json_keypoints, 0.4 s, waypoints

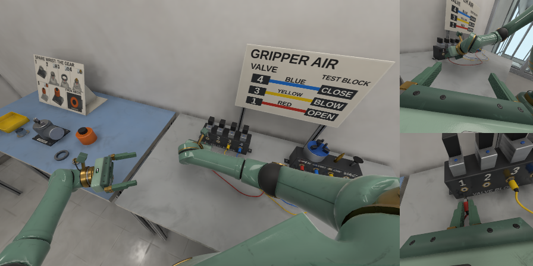R 552 -229 52, 57 -53 -63, -67 -74 1, 11. L 472 83 149, -9 -99 -7, -100 9 0, 110. Base. Camera 100 -29 654, 64 -25 -72, -37 -93 0
{"right": {"points": [483.4, -165.9, 127.2, 562.3, -217.7, 51.4, 541.3, -240.7, 51.7]}, "left": {"points": [483.0, 202.6, 157.5, 407.1, 89.5, 149.1, 536.5, 77.4, 149.1]}, "base": [0.0, 0.0, 0.000]}

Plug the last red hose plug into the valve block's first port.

{"right": {"points": [496.7, -179.1, 134.5, 568.7, -232.0, 53.7, 555.1, -246.8, 53.8]}, "left": {"points": [483.0, 202.5, 157.5, 407.0, 89.5, 149.1, 536.5, 77.3, 149.2]}}
